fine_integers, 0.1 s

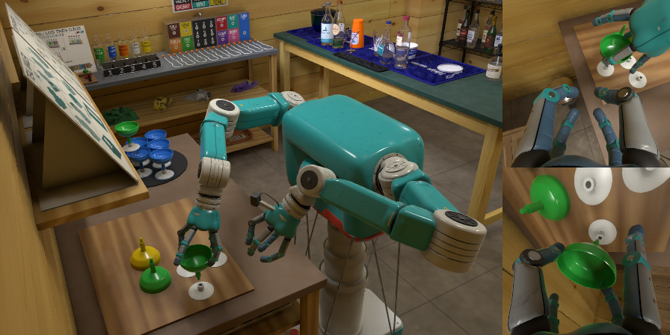R 563 130 124, 39 22 -89, -52 86 -1, 76, tips 0 -48 123, 80 0 121, 0 41 123, -76 0 122. L 452 247 184, 61 -20 -77, 29 -84 45, 36, tips 0 25 123, 24 0 123, 0 -25 123, -24 0 123. Base. Camera 802 993 871, -37 -79 -49, -89 45 -5
56295,13013,12441,-7248,25853,1532,7568,0,-4826,12303,7962,0,12080,0,4082,12277,-7636,0,12201,45205,24718,18369,25892,6113,8235,3610,0,2472,12286,2436,0,12347,0,-2477,12313,-2445,0,12308,0,0,0

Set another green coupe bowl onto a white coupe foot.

56202,13152,12087,-7244,25860,1544,6041,0,-3692,12233,8291,0,11851,0,2621,12006,-7628,0,12206,45207,24709,18379,25860,6137,8238,3576,0,2482,12285,2444,0,12343,0,-2488,12308,-2373,0,12340,0,0,0
